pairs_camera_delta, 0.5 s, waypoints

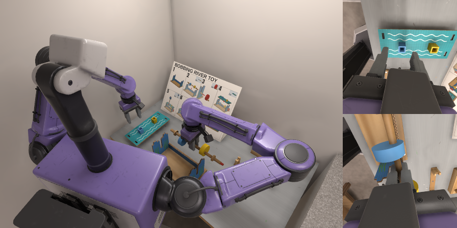R 93 132 897, 9 70 70, 69 -56 46, 11. L -191 20 1095, 6 71 70, 80 -46 39, 50. Base. Camera 898, -7 -71 -70

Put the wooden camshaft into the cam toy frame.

R: position x=-69 y=+18 z=+33 rotation rx=+1.8 ry=+0.3 rz=-1.0 grip=-11 | L: position x=+0 y=+0 z=+0 | base forward=+0 left=+0 turn_left=+0.0
